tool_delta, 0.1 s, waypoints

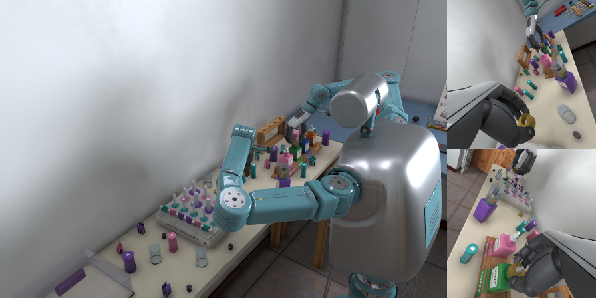R 288 859 1522, 0 100 0, -94 0 -33, 19, tips 14 28 124, 23 62 125, 6 63 125. L 63 792 1204, 0 100 0, 0 0 -100, 19, tips 15 -29 124, 24 -63 125, 6 -62 125. Base. Camera 1784, -1 50 86, 100 2 0

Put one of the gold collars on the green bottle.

R501500501500500541486t503525491i498488495m500490496 L500500501499500500486t501478493i498510497m500510496 B500500500
